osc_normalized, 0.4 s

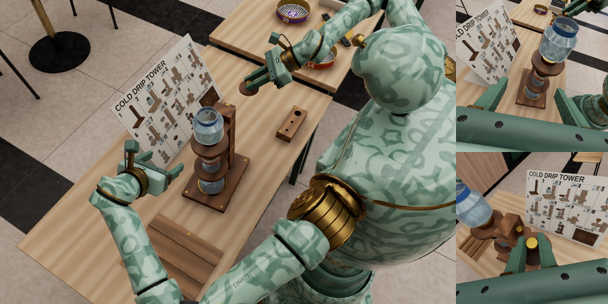R 468 -51 353, 56 59 -58, 73 -69 0, 20. L 458 303 355, 23 -79 -57, -96 -29 0, 80. Base. Camera 16 566 1144, 36 -41 -84, -75 -66 0

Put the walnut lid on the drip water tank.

[-0.160, 0.435, 0.360, -0.002, -0.002, 0.082, 0.86, 0.000, 0.000, 0.000, 0.000, 0.000, 0.000, -0.45, 0.000, 0.000, 0.000]
